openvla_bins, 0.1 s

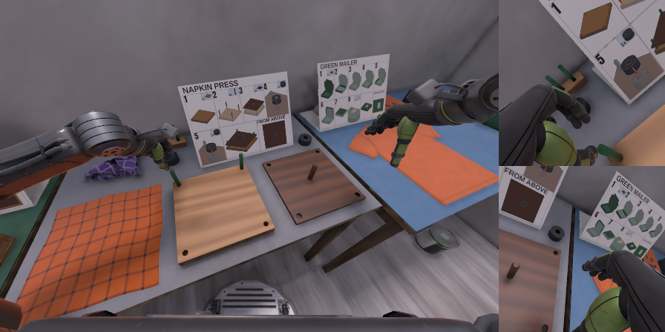R 333 -53 417, 0 67 74, 1 -74 67, 96, tips 15 -12 123, 21 106 124, 4 106 125, -13 107 122, -28 104 102. L -254 -15 513, 4 63 78, 17 76 -62, 30, tips 15 -24 124, 23 -69 126, 7 -70 125, -10 -40 66, -22 -39 60. Base. Head 0 48. Camera 503, 0 -67 -74

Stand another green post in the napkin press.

128 128 128 128 128 128 255 128 128 128 128 128 128 128 128 128 128 128 128 128 128 128 117 111 138 127 126 129 80 128 128 128 128 128 128 128 128 128 128 128 128 128 128 128 128 128 128 128 128
